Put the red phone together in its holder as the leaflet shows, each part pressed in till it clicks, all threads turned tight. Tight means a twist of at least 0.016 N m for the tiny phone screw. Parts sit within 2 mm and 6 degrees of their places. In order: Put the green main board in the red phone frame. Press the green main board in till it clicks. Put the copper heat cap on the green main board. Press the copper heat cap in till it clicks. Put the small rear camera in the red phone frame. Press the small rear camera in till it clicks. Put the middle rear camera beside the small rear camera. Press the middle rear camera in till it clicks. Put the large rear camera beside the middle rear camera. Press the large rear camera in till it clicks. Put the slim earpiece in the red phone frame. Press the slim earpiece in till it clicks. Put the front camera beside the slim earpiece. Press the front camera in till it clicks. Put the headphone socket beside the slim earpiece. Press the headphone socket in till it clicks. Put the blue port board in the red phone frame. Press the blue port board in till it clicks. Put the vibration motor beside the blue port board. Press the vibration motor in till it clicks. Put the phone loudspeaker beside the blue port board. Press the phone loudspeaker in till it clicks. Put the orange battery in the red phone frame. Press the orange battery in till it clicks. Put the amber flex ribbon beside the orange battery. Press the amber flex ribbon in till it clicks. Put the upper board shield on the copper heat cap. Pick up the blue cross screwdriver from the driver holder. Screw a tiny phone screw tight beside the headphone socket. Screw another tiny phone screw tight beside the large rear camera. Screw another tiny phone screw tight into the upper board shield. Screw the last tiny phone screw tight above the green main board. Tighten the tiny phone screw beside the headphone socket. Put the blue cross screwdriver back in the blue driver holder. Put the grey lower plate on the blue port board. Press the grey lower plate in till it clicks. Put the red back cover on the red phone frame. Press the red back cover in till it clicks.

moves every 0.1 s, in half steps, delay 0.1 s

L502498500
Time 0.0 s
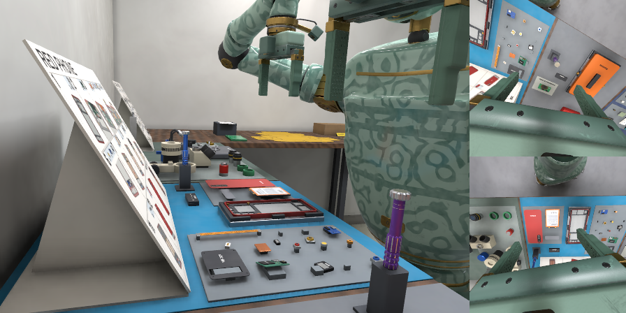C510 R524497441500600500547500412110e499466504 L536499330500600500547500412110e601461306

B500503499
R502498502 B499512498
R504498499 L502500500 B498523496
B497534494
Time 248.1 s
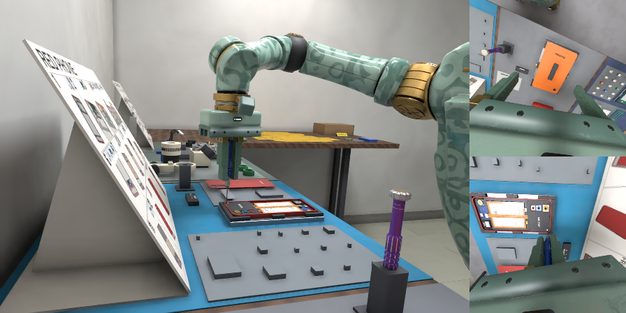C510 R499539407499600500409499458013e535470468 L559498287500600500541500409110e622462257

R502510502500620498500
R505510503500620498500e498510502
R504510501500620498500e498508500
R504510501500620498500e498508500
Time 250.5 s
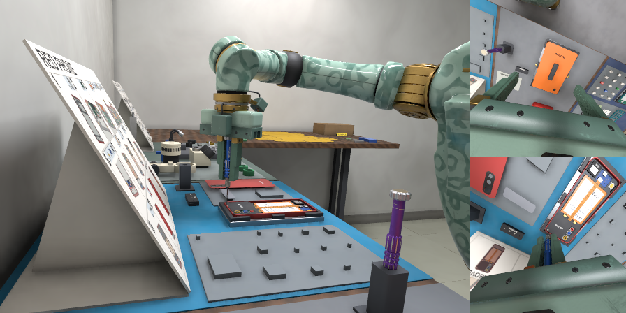C510 R499539407500600500588500452013e534479470 L558499287500600500541500409110e622462257

R500492502500408500500
R500496502500386500500
R500498500500382500500e501482496
R500498500500382500500
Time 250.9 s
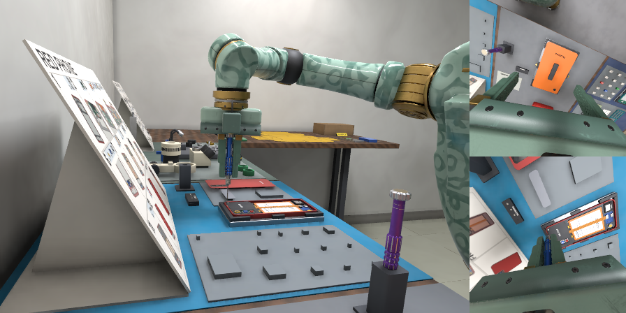C510 R499537408500600500598500518013e534477470 L558498287500600500541500409110e622461257

R502498502500384500500
R502500502500384500500
R502500502500382500500
R500498500500382500500
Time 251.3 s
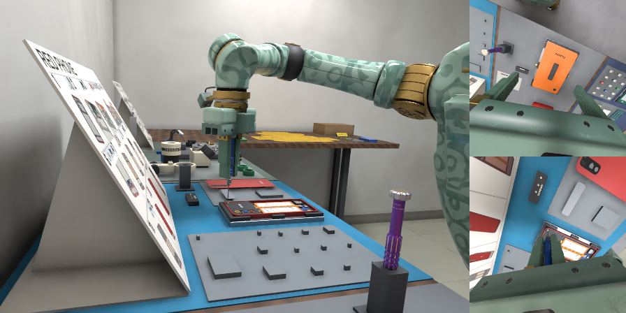C510 R499537408500600500549500587013e535475470 L559498287500600500541500409110e622461257

R500498500500382500500e501486496
R502498498498382500500
R502498498498382500500
R502500500500382500500
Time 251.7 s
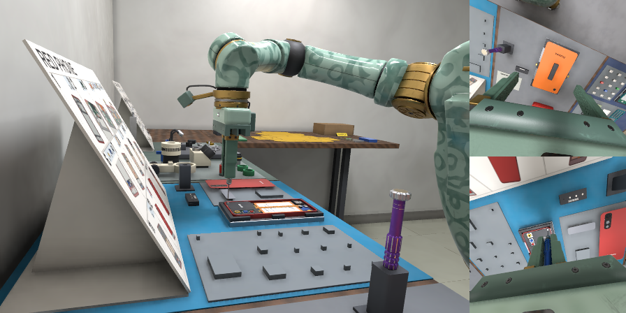C510 R499537407500600500464500593013e535472469 L559498287500600500541500409110e622461257

R502500500500382500500
R502498502500382500500
R502498502500382500500e502486500
R502498500500382500500
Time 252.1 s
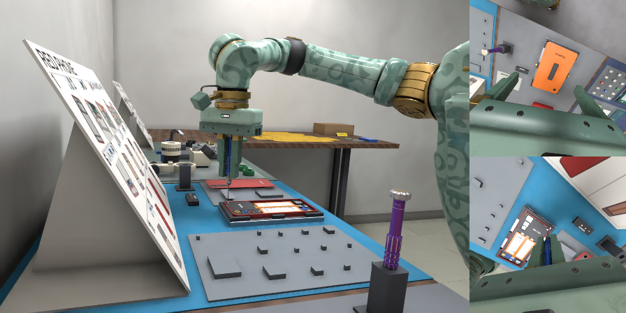C510 R499537407500600500405500531013e535471469 L559498287500600500541500409110e622461257

R502498500500382500500
R502498502500382500500
R502498502500382500500
R502500502500380498500
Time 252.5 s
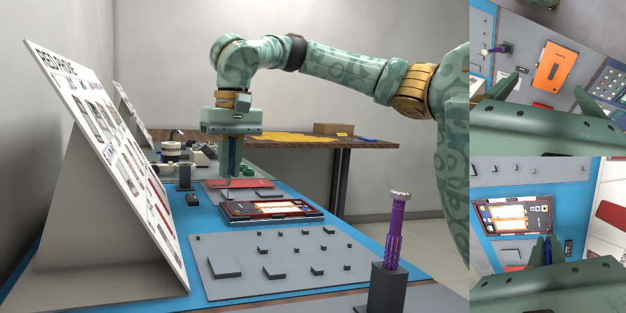C510 R499537408500600500415500447013e535469468 L559498287500600500541500409110e622461257

R502500502500380498500e503486495
R500498500500382500500
R500498500500390500500
R500500502500432500500
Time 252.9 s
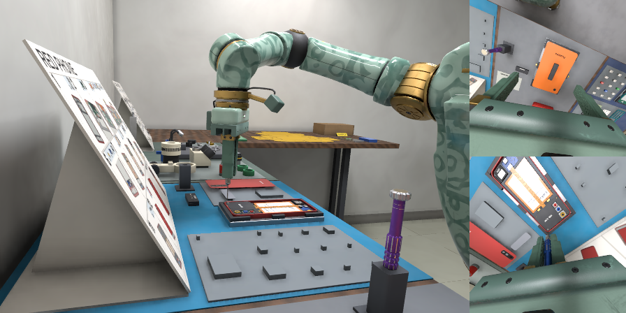C510 R499537407500600500488500401013e536467468 L559499287500600500541500409110e622462257

R500498502500476500500
R502498502500496500500
R502498500
hold
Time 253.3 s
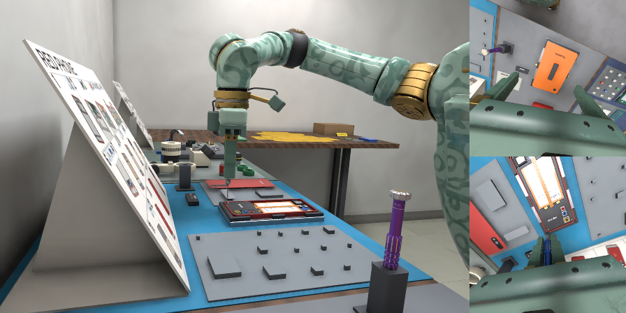C510 R499537408500600500508500400013e536467468 L559499287500600500541500409110e622462257

R502500500
R504502499
hold
R502500500
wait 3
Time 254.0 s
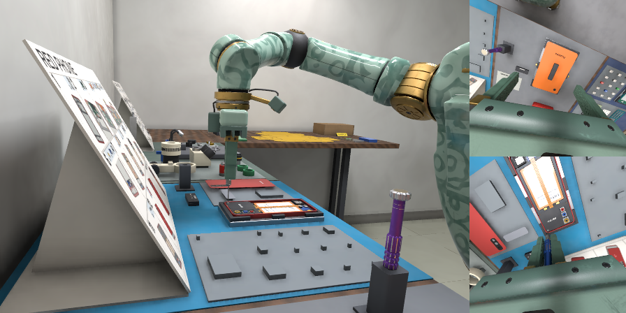C510 R500538407500600500508500400013e536467468 L558499287500600500541500409110e622462257

R500502500
hold
hold
R502502502
hold
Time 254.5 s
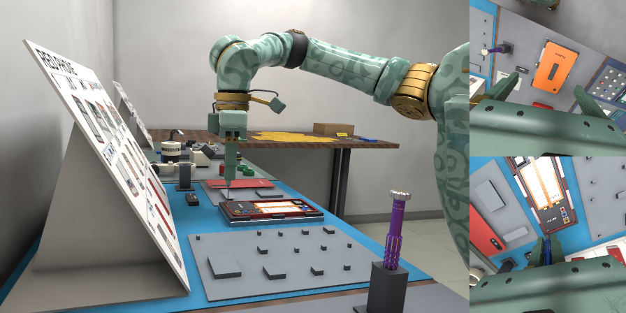C510 R500538407500600500508500400013e536467467 L559499287500600500541500409110e622462257

hold
R500502502500498500500
hold
R502502502500500500500
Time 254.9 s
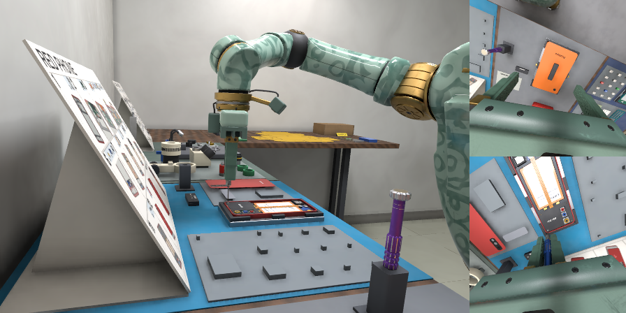C510 R500538407500600500509500400013e536467468 L559499287500600500541500409110e622462257

hold
R500502500500508500500
R500504500500550500500
R500504500500594500500
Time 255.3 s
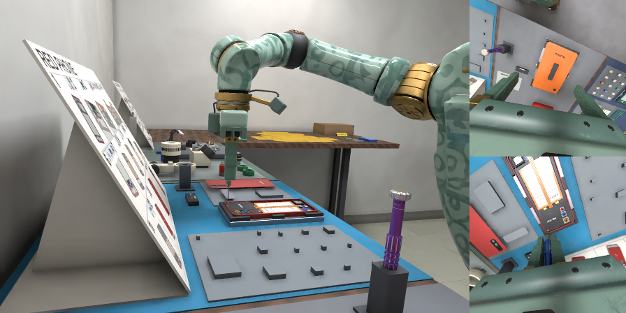C510 R500538407500600500502500400013e536467468 L559499287500600500541500409110e622462257

R500504502500614500500
R500504502500618500500
R500506500500620500500
R500506500500620500500e498506498
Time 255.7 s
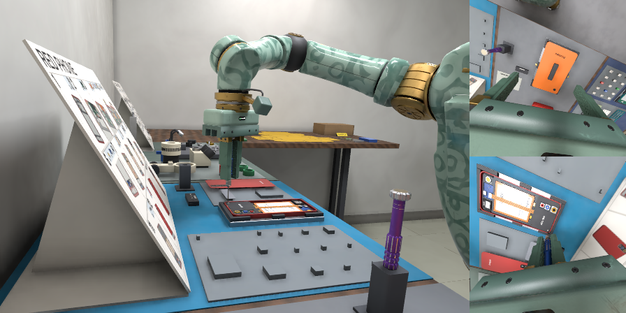C510 R500538407500600500427499431013e536469468 L559499287500600500541500409110e622462257

R500506502500620500500
R500506502500620500500
R500506502500620498500
R500506502500620498500
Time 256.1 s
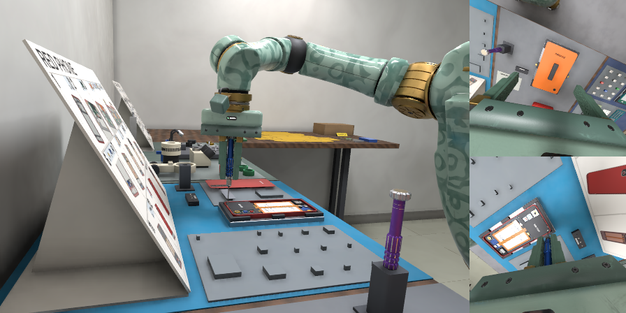C510 R500538407499600500401499513013e535470468 L559499287500600500541500409110e622461257

R500506502500620500500e498506500
R500506502500618500500
R500506502500618500500
R501506504500620498500
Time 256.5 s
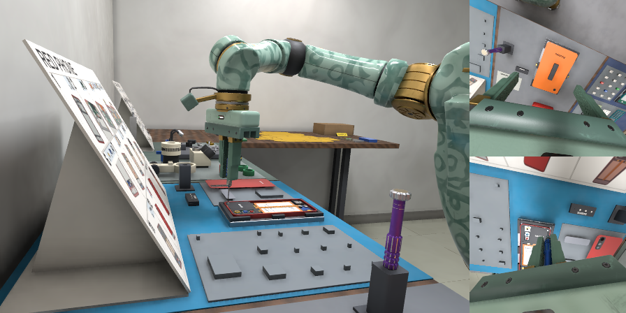C510 R499538407499600500447500585013e535472469 L559499287500600500541500409110e622462257

R501506504500620500500
R500506502502620500500
R502506502502620498500e498510500
R502506502500620498500
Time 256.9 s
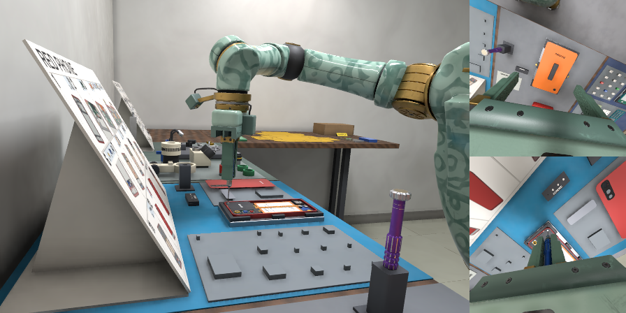C510 R499538408500600500532500595013e535474470 L559498287500600500541500409110e622462257

R503506504500620500500
R502506502500620500500
R502506502500620498500e498506498
R502506502500618498500
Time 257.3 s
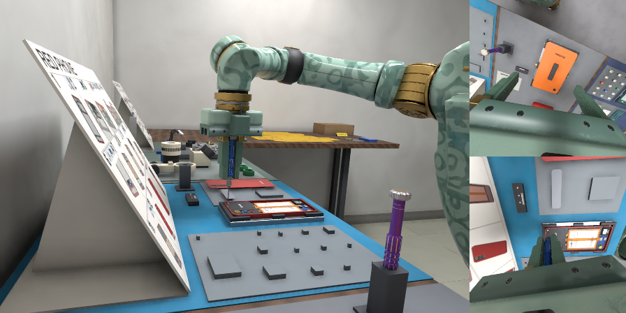C510 R499538408499600500594501535013e535477470 L559499287500600500541500409110e622461257

R502506502500618498500
R502506502502612500500
R500506502502572500500
hold
